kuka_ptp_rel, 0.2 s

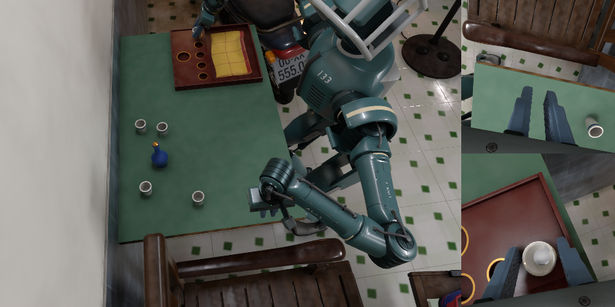R joints 98 93 -106 109 -109 56 32, 452 -490 47, 51 -8 -86, -16 -99 0, 46. L joints 101 85 -78 120 102 -109 -52, 331 382 171, 0 1 -100, 100 0 0, 16. Torso joints 291. Base. Camera 487 718 1067, -8 -51 -86, -99 14 1

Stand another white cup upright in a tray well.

R: PTP_REL {A1 0.58, A2 -0.03, A3 1.08, A4 0.36, A5 0.61, A6 1.62, A7 -0.14}
